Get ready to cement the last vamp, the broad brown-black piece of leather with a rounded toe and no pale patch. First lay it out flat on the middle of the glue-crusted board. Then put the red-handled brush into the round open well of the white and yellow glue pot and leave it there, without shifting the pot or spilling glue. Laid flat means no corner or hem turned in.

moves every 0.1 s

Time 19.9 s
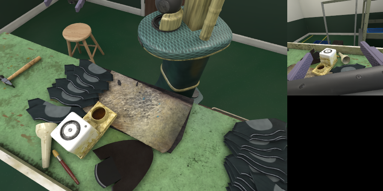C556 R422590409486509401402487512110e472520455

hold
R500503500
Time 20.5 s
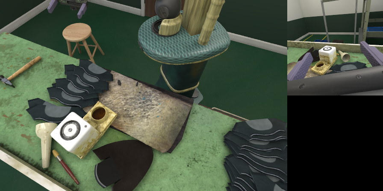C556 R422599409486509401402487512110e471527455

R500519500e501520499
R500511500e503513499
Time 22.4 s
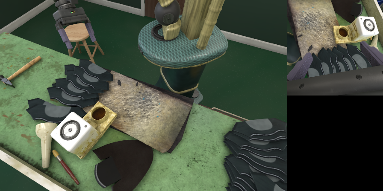C556 R442614382531578446446467422110e486519424

R516510475511471518500
R514510475509471518500
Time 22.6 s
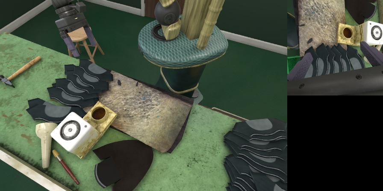C556 R447617375529589463476470408110e488518419

R514510474508470517500
R515511473507469516500
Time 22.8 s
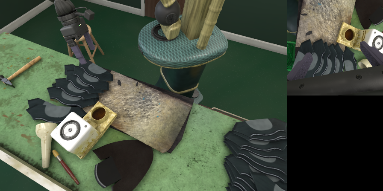C556 R449619371525593472495473404110e491518415

R515511473506468515500
R514510473505467514500
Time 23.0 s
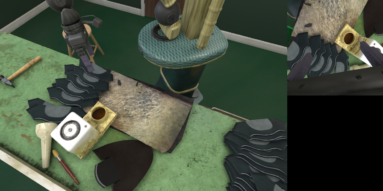C556 R453622363517597485528480406110e492518410

R514511473504467512500
R514511472504467511500
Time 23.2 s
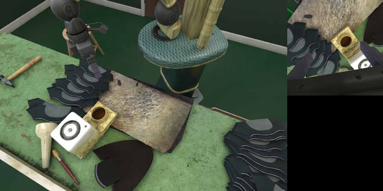C556 R456624357511599492553487416110e493518406

R514512471504466511500
R514512471504466510500
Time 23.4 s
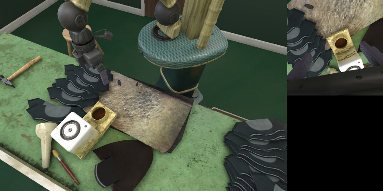C556 R460627351504600497574495432110e494519401

R514513471505466508500
R514513471505466508500
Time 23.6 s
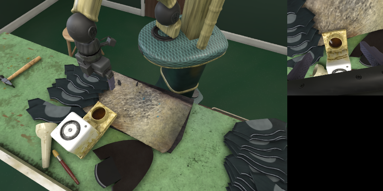C556 R463630344498600501589503454110e494521396

R515514471506466508500
R515514471507466508500
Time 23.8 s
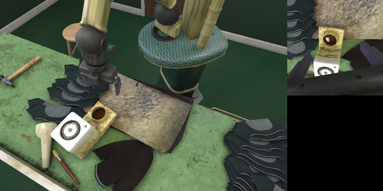C556 R466633338491599504597510479110e494523390

R514514471508466507500
R513515471509466507500
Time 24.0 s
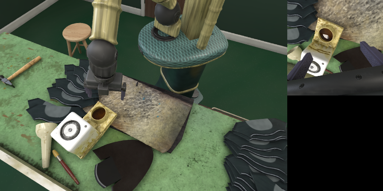C556 R468636333485599506599515499110e495527383

R513515471510467507500
R514516470511467508500
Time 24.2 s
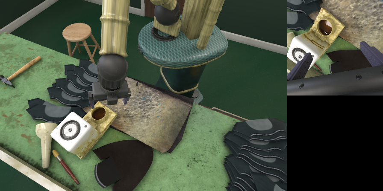C556 R472640325476597509593520532110e496530376

R514516470511467509500
R514516470511468510500
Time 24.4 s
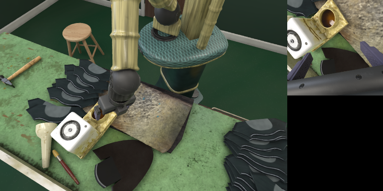C556 R475643318467594511580521556110e499535369

R514516469512468512500
R513517468512469513500
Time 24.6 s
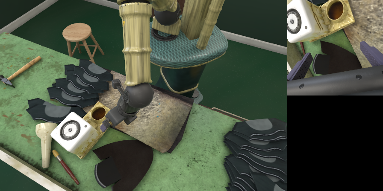C556 R478647311457590510562522576110e503540362

R513517467512470514500
R513517468512470516500
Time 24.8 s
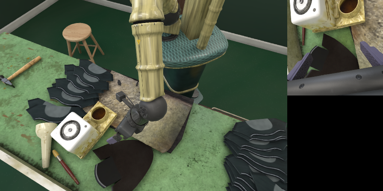C556 R481651304446584507540519590110e508546354

R513517468511470517500
R513518467511471517500
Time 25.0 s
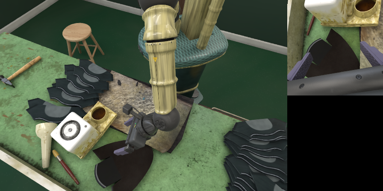C556 R484655297435576500516514598110e514552348

R510525469510474515500
R506534472508478513500
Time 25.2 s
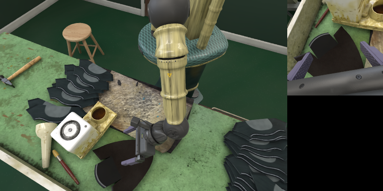C556 R486660289427568492494506600110e520559343

R499540481505485509500e509540480
R494542490502492504500
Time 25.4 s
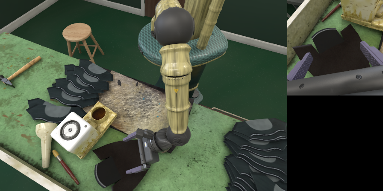C556 R487669284423562485482501598110e523568338

R490539497
R492533499500500500500
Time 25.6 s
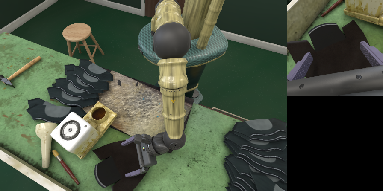C556 R485676284423562484479500598110e522576335

R495522500
R497512500
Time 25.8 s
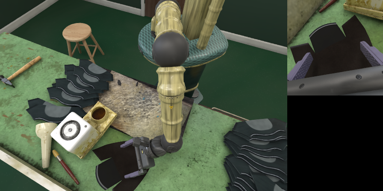C556 R484682283423562484479500598110e522580334

hold
hold
